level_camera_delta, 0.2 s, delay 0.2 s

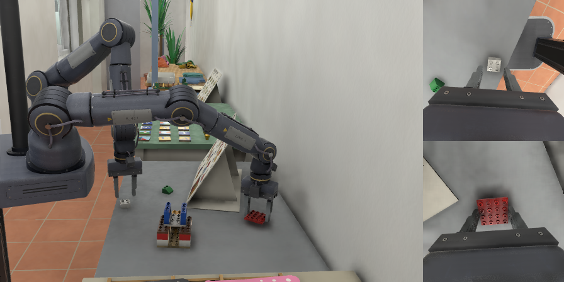R 177 591 1157, 0 100 0, 87 0 -49, 63. L -272 568 1231, 0 100 0, -95 0 -33, 46. Base. Camera 619, 1 29 96, 100 -4 0

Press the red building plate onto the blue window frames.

R474428489499527500490 L500500500 B500500500
